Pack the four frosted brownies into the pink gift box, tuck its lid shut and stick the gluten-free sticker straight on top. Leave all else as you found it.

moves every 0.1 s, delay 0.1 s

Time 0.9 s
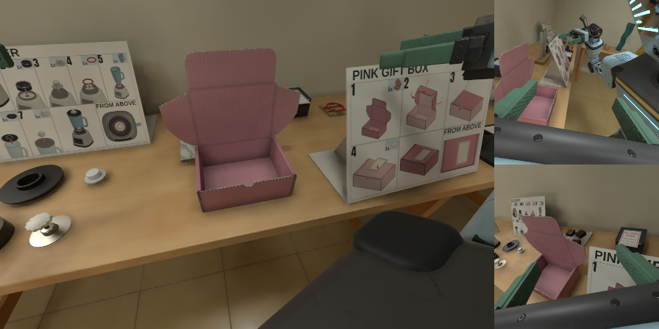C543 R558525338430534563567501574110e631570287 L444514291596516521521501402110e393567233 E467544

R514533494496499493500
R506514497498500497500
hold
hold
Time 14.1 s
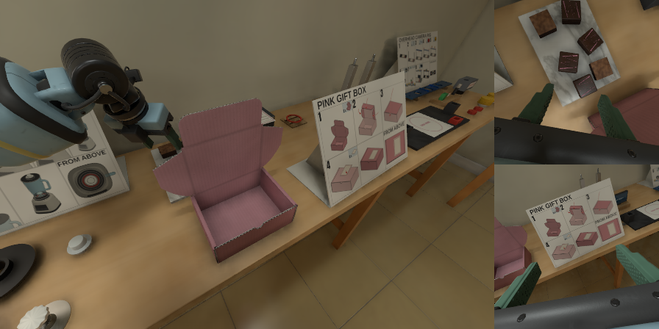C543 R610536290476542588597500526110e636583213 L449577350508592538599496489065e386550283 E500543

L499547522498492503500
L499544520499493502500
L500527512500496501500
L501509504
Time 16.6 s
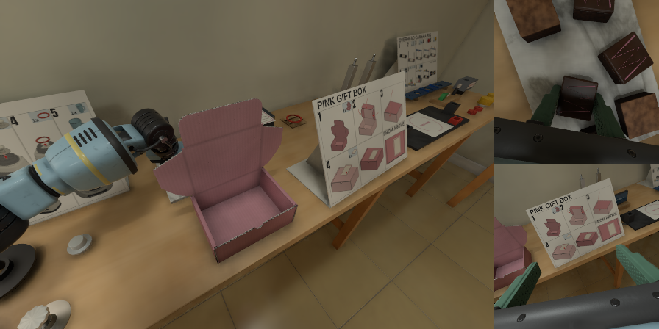C543 R610536290476542588597500526110e636583213 L447612367501593536600500498046e396564288 E500543

L500469494500499500496
L501457487500499500508
L502451481500499500508
L502453477499498500500
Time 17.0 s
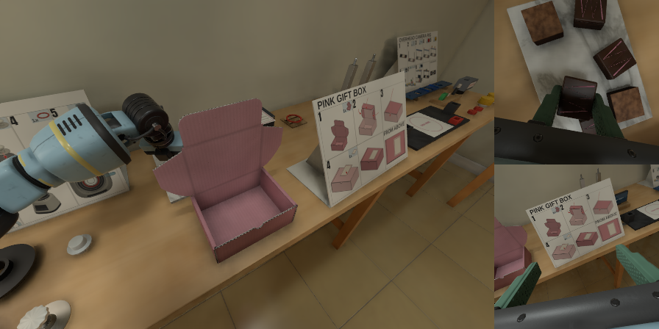C543 R610536290476542588597500526110e636583213 L447600364501593536600500499044e394559287 E500543

L502454474499497500500
L502455472499497500500
L502456471500497500500e492478497
L504458469500497500500e493475497
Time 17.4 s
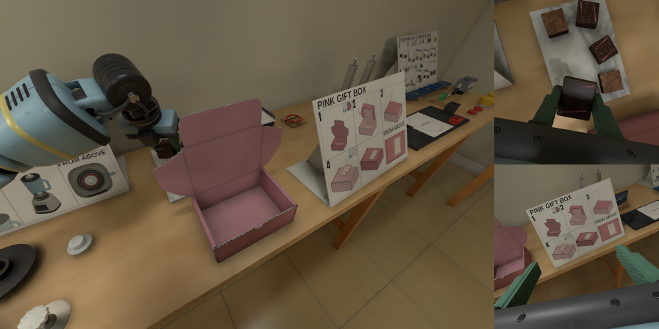C543 R610536290476542588597500526110e636583213 L448579353499593536600500503043e390551286 E500543

L505461466499496500500e492469495
L505464462499495500500e491461492
L507469458499494500500e491458490
L508475455499493500500e492459487
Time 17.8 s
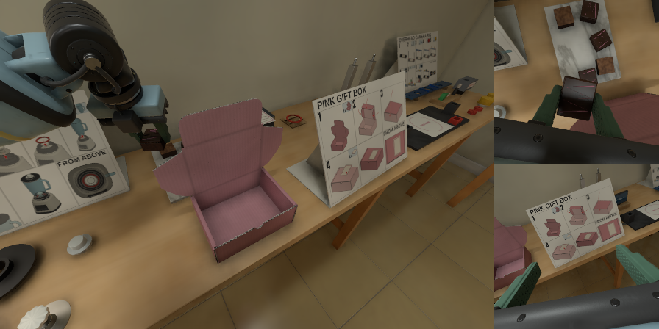C543 R610536290476542588597500526110e636583213 L449562339497593536600500508044e387538284 E500543

L512483453499492500500e495463488
L518492454499491500500e503467493
L528505464499490500500e517474504
L538514476499490500500e529482515
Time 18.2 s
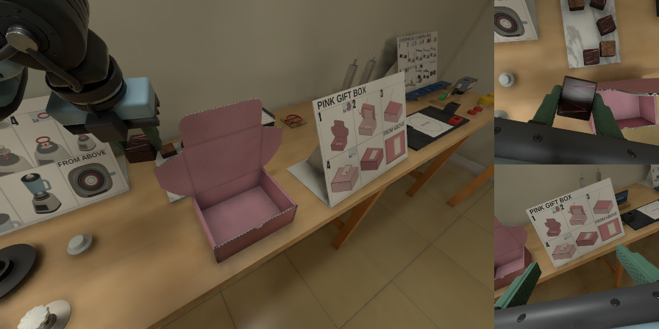C543 R610536290476542588597500526110e636583213 L454555319493593536598500520044e385522280 E500543

L544523490499492500500
L545526500500493500500
L543527507500494500500
L542527511500495499500
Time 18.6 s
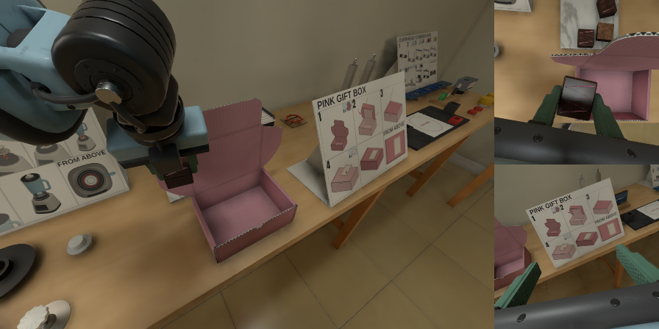C543 R610536290476542588597500526110e636583213 L472563313488593534594501533044e401518288 E500543

L542528513500495499500
L541528514501495500500
L540529514501495500500
L540530514501495499500e543514509
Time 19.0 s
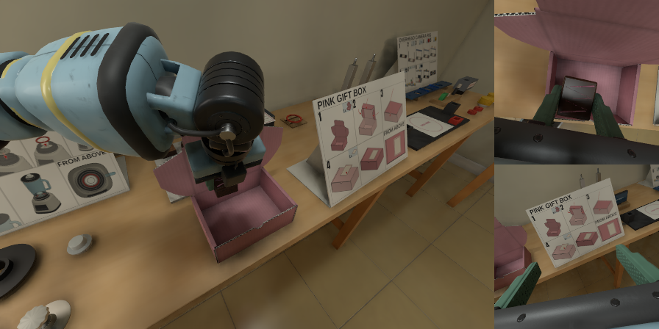C543 R610536290477542588597500526110e636583213 L488574317486594532592501540044e421523296 E500543

L538532514500495499500e542515506
L534531512500495500500
L520521507
L507505503
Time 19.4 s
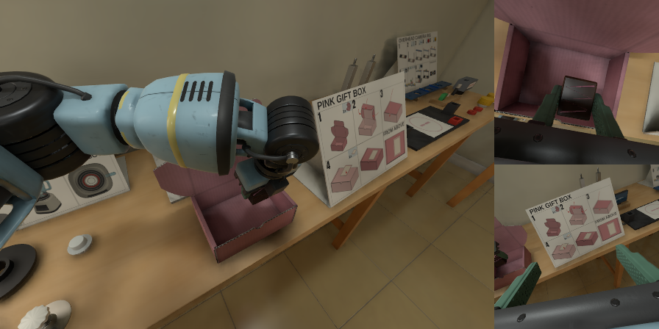C543 R610537290476542588597500526110e636583213 L507589323482594531588501548044e439531299 E500543

L500500501
hold
L500503500
L500520500
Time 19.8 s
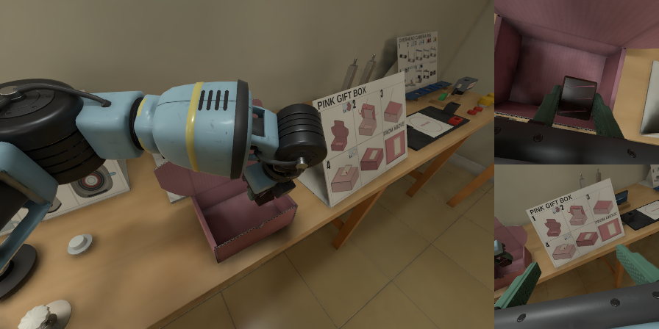C543 R610536290476542588597500526110e636583213 L509591324483593531588500548044e441532300 E500543

L500537500
L500543500
L500540500
L500530500
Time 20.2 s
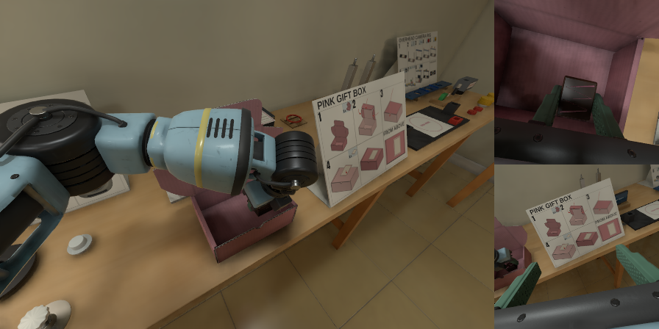C543 R610537290476542588597500526110e636583213 L509602324483593531588500548044e442539300 E500543

L500520500501500500515
L500510500
hold
L500500500
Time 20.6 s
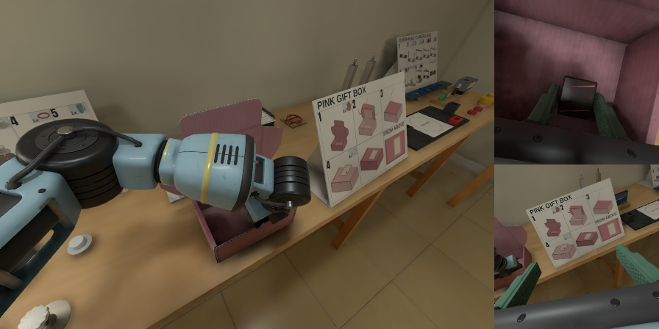C543 R610536290476542588597500526110e636583213 L509614324483593532588500548058e442544300 E500543

hold
hold
L500483500
L499464500
L496453500500500499500
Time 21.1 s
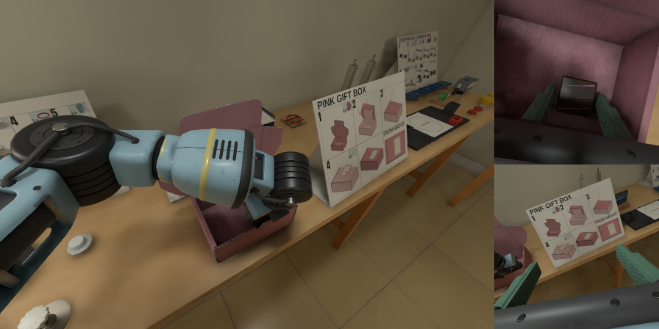C543 R610537290476542588597500526110e636583213 L509609324483593532588500548059e442543300 E500543

L493450499499500498500e486470498
L488448500499501497500
L485449501499501496500
L482450502500501495500
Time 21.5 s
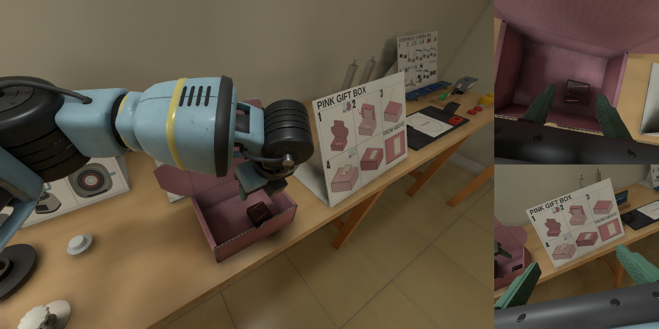C543 R610537290476542588597500526110e636583213 L506590324485594531588498548059e436531300 E500543

L480450502500501495500
L479451501499502495500
L479452501499502495500
L478453502500501495500
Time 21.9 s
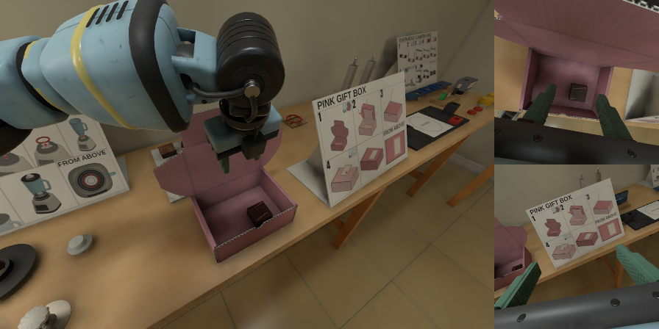C543 R610536290476542588597500526110e636583213 L496565325495595531589490545059e424522297 E500543

L477453504500501495500
L477452506501502495500
L478453510502503495504
L478457519504504496500
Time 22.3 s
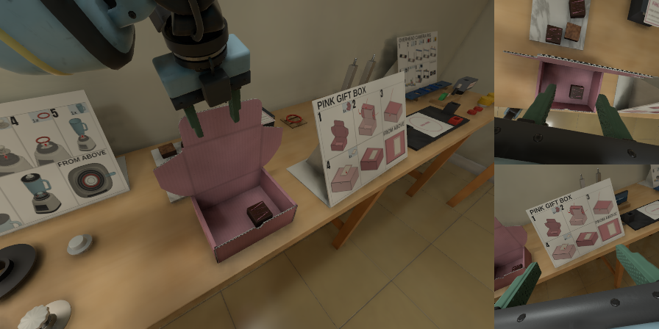C543 R610536290476542588597500526110e636583213 L486544327503595532589483543059e413515292 E500543

L479466528507506497500
L482488538509507500500e490500496
L485511544510507503500e492508500
L484527543509505505500
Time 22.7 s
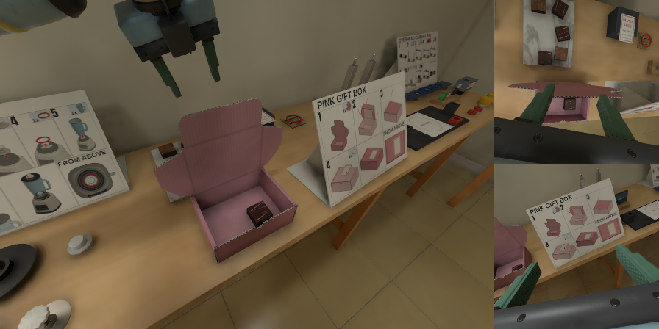C543 R610536290476542588597500526110e636583213 L478534341508591541592477532063e407512289 E500543

L482535538508504506503
L480539534506503506500
L480541531505502506500
L480542530504502505500
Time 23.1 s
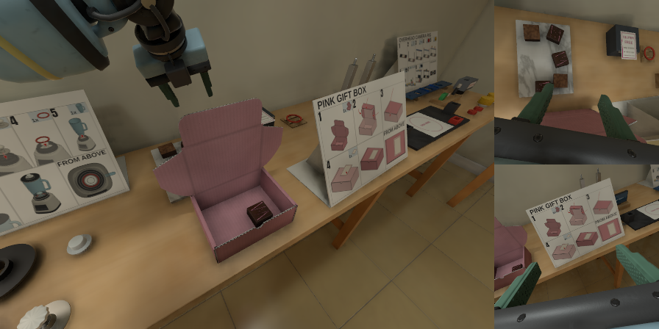C543 R610536290476542588597500526110e636583213 L470549357504587550595482524066e404520290 E500543

L480542529504502505500
L479542528504502506500
L479543528504501506500
L480542527504501505500
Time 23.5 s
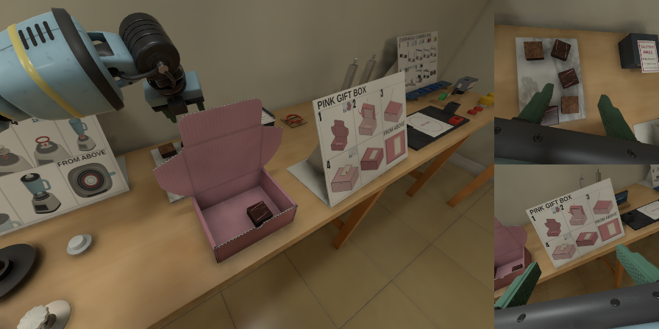C543 R610536290476542588597500526110e636583213 L461567370498584555597489521066e401529291 E500543

L480542527504502505500e501518503
L479542528504502506500
L480541528504502505500
L482543528504503505500
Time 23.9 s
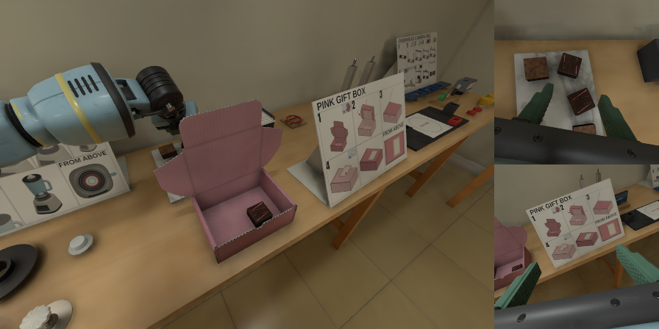C543 R610537290476542588597500526110e635584213 L452586382493580559598496518066e402539293 E500543

L485538527505504505500
L492523517504503503500
L498507506
hold
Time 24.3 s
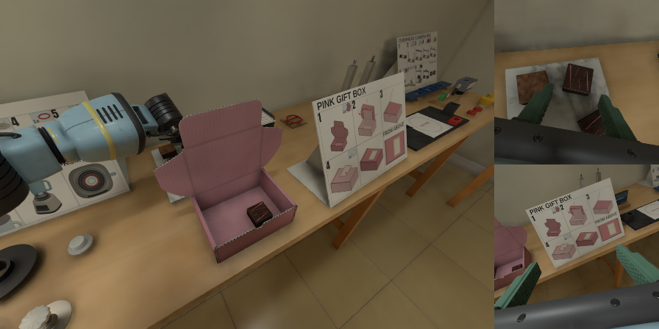C543 R610537290476542588597500526110e635584213 L447600391491577564599500513066e405547294 E500543

hold
L500500500
hold
L500505506500499500500
L499515516500498500500
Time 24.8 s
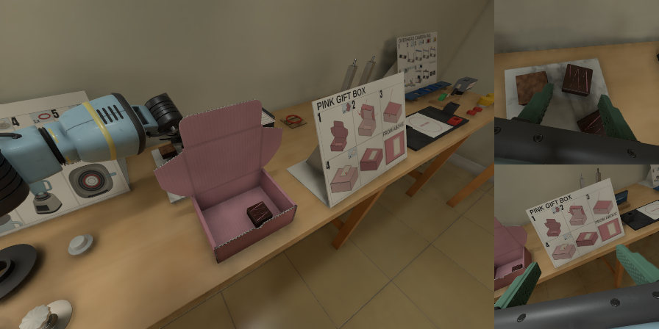C543 R610537290476542588597500526110e635584213 L447599391492576564599500513066e405547294 E500543

L498521521500497500500
L498520519
L498516515
L497516513
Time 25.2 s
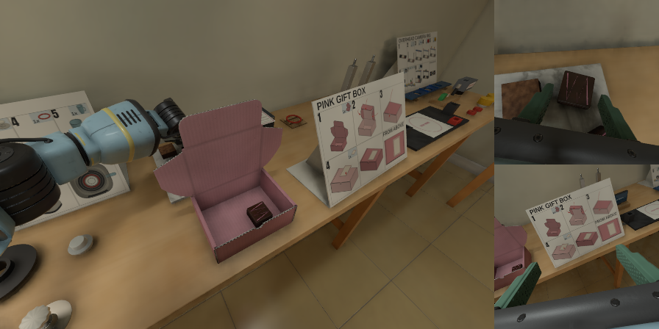C543 R610537290476542588597500526110e635584213 L446607399490577563599500516066e414552297 E500543

L498512510
L499506505
hold
hold
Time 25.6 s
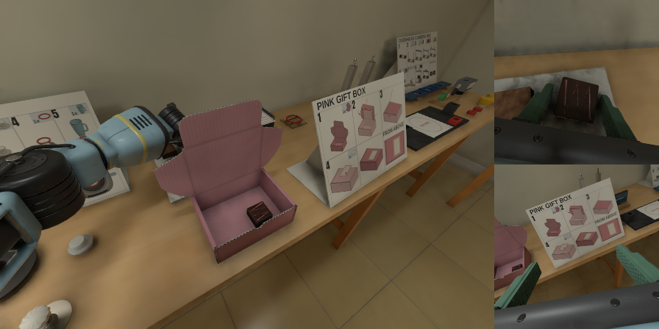C543 R610537290476542588597500526110e635584213 L445612403490577563599500516066e420555298 E500543

L500500500500500500480
hold
hold
hold
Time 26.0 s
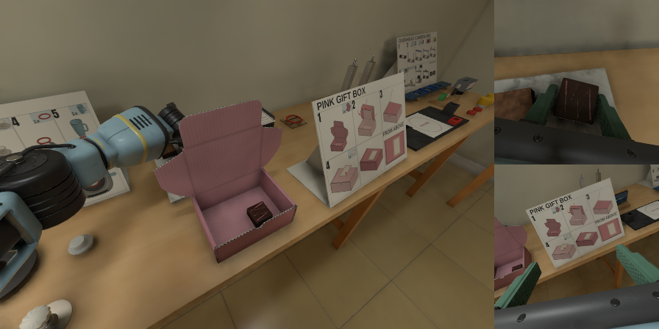C543 R610537290476542588597500526110e635584213 L445612403490577563599500516051e420555298 E500543

hold
hold
L500500500500500500497
hold
L500500500500500500490
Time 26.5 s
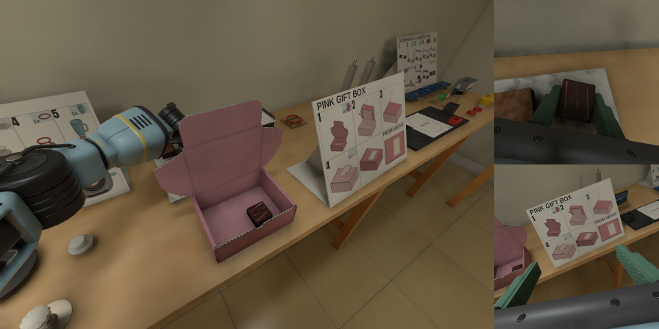C543 R610537290476542588597500526110e635584213 L445612403490577563599500516045e420555298 E500543

hold
L500500500500500500503
hold
hold
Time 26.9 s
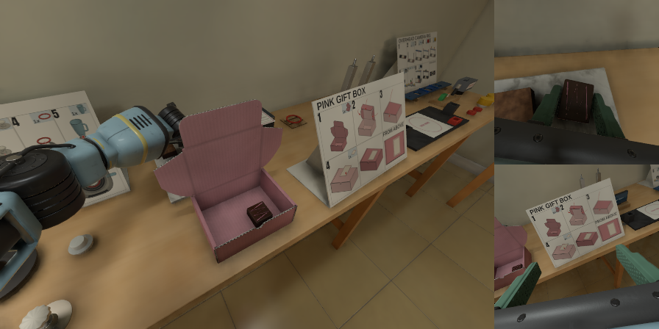C543 R610537290476542588597500526110e635584213 L445612403490577563599500516045e420555298 E500543

L500500500500500500497
hold
L500500500500500500508
hold
L500500500500500500497
L500494500
L500486499500500500508
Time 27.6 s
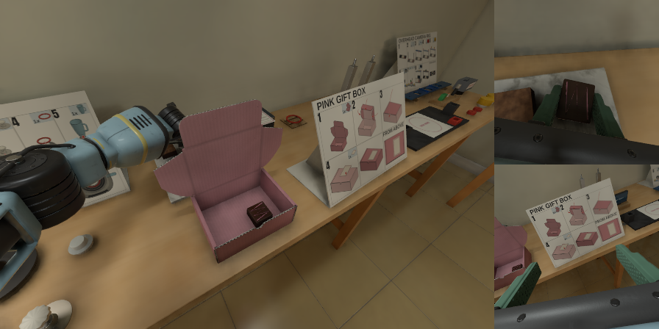C543 R610537290476542588597500526110e635584213 L445612403490577564599500516044e420555298 E500543

L502471490
L503460479500499500508
L504455471
L505457467
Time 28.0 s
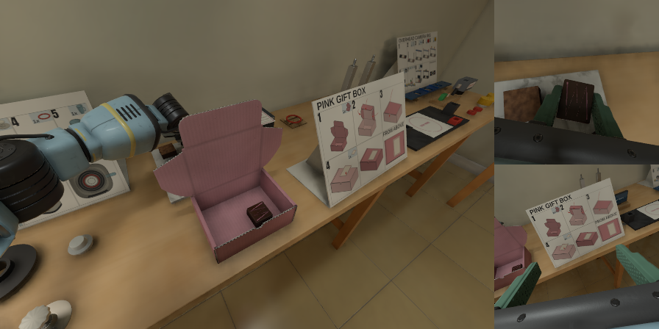C543 R610537290476542588597500526110e635584213 L446600399489576564599500517043e412549297 E500543

L505458465499499500500
L505459464
L506460464499498500500
L506461463e485476490
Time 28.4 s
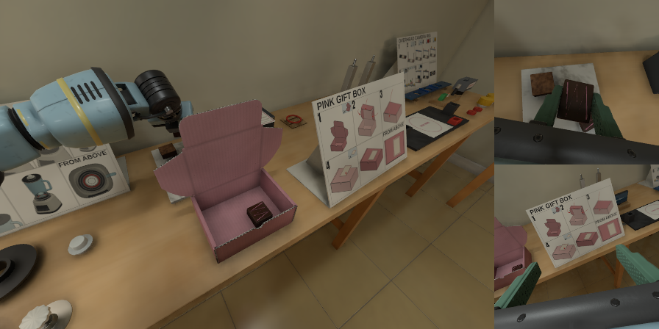C543 R610537290476542588597500526110e635584213 L448584386488576564598500518042e400539292 E500543

L506461463
L506461462499499500500
L506462461499498499500
L507461461
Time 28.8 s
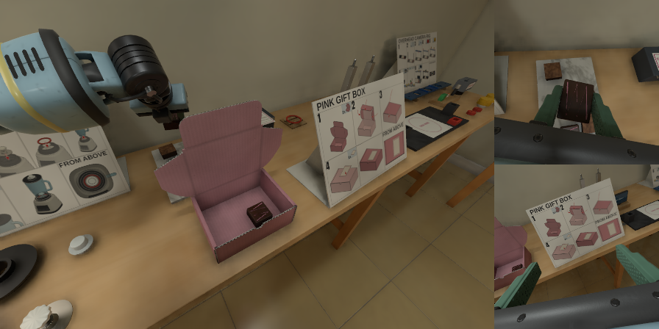C543 R610537290476542588597500526110e635584213 L451565368487576563598500520042e394530288 E500543

L508463461500499500500
L509464461499498500500e499477492
L512466459499498500500e502476493
L516468458499498500500e506477495
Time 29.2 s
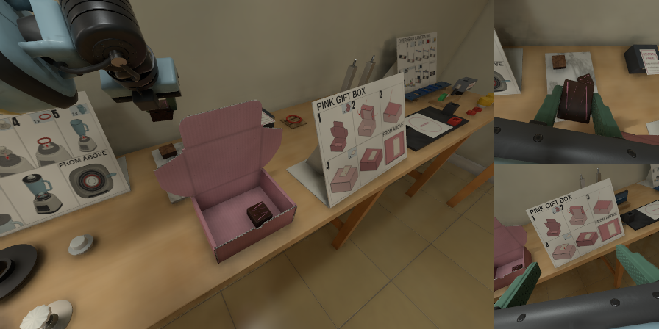C543 R610537290476542588597500526110e635584213 L454548351486576563598499522042e391521284 E500543

L520473457500498500500e510477497
L525480457499497500500e516470496
L532491460499497500500e524470499
L537504464499497501500
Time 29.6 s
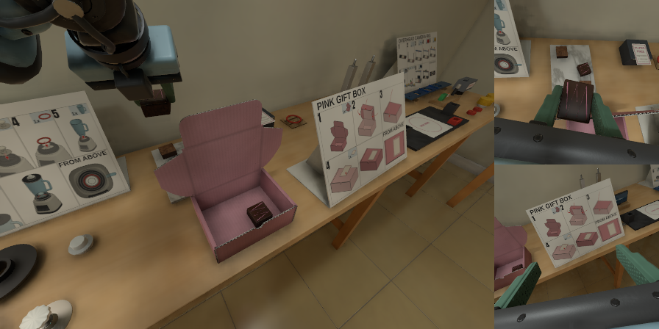C543 R610537290476542588597500526110e635584213 L460538334485576563597499524042e396510282 E500543

L539518473500497501500e535488511
L540528482500497500500e539488510
L538535488500496500500e541495512
L537538492500496499500e541507516
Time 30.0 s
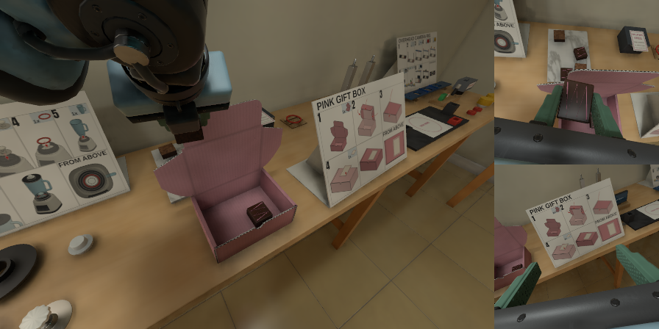C543 R610537290476542588597500526110e635584213 L478543320481576562596500530042e411503285 E500543

L535541498499496499500e541515517
L533542503500496500500e541511512
L528543510500496500500e538507507
L523543518500495500500e532514508
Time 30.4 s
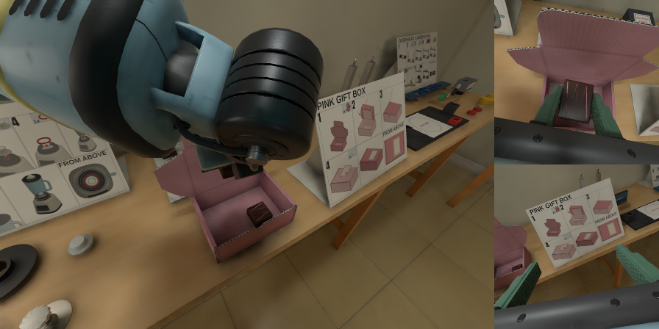C543 R610537290476542588597500526110e635584213 L493561318477577560593500536042e429507292 E500543

L514541527500494500500
L507541534500494500500
L504541535500495499500
L503540532501495499500
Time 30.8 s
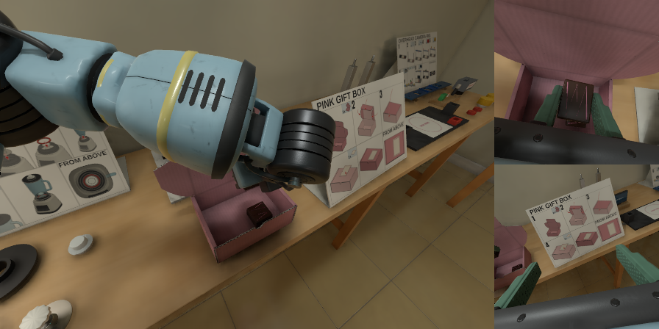C543 R610537290476542588597500526110e635584213 L501580329471577557590501544042e441516296 E500543

L501526520501497500500
hold
L499499501
L499499500
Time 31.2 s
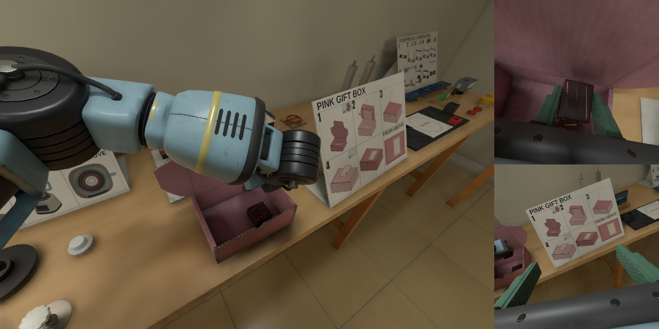C543 R610537290476542588597500526110e635584213 L502591337469576556588500548042e445524298 E500543

hold
hold
L499520501
L499539501
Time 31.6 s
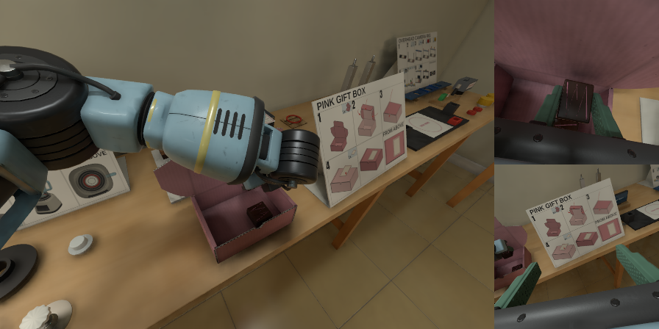C543 R610537290476542588597500526110e635584213 L501592338469576557588500548042e445524298 E500543

L499545501e507522503
L500540501
L500531500
L500521499500500500517
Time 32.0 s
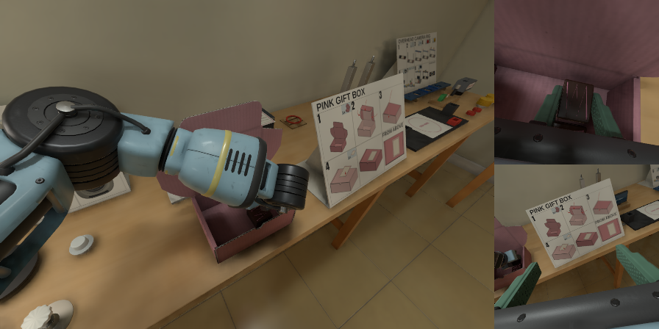C543 R610538290476542588597500526110e635585213 L501609338469576556588500548042e448534299 E500543

L500509500
L500503500
hold
hold
hold
